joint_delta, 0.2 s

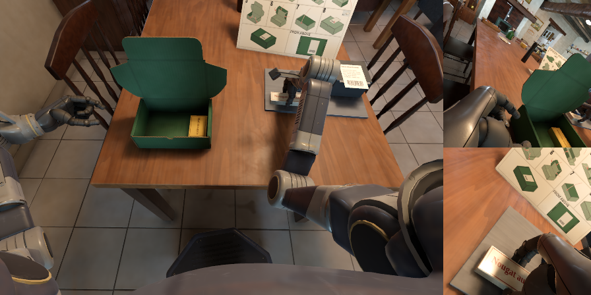R joints -1 32 22 87 -7 -80 -9, 573 -327 789, -1 -1 -100, 97 -26 -1, 37, tips 15 20 124, 24 72 125, 7 72 125, -10 41 57, -21 41 52. L joints 58 42 -39 60 101 -88 -5, 524 282 875, -15 -94 -31, -99 16 0, 24, tips 15 -20 124, 15 -73 125, 7 -44 74, -10 -40 66, -22 -39 60. Torso joints 493. Base. Head -9 60. Camera 99 -10 1337, 49 -8 -87, -16 -99 0

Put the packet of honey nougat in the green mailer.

R504524495513493464497485t502515497i499492498m500492498r499501499l500500500 Lt500500500i500500500m500500500r500500500l500500500 B500500500
